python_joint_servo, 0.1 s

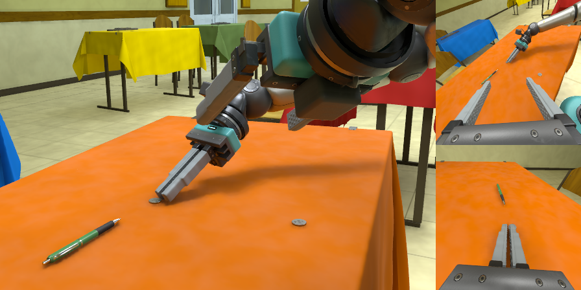R joints 59 9 -71 46 -67 39 -68, 563 117 16, 27 81 -52, 95 -31 0, 5. L joints -10 36 50 127 -89 91 -41, 336 308 191, 67 -53 -52, -68 -71 -15, 80. Torso joints 152. Camera 161 713 284, 45 -85 -26, -89 -46 -1
right.servo_j([1.037, 0.156, -1.242, 0.803, -1.169, 0.681, -1.191])
right.gripper.move(0.005)
left.servo_j([-0.180, 0.633, 0.873, 2.217, -1.555, 1.587, -0.717])
left.gripper.move(0.080)
torso.move(0.152)

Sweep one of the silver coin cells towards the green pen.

right.servo_j([1.094, 0.167, -1.395, 0.795, -0.987, 0.630, -1.245])
right.gripper.move(0.008)
left.servo_j([-0.181, 0.632, 0.872, 2.216, -1.556, 1.587, -0.719])
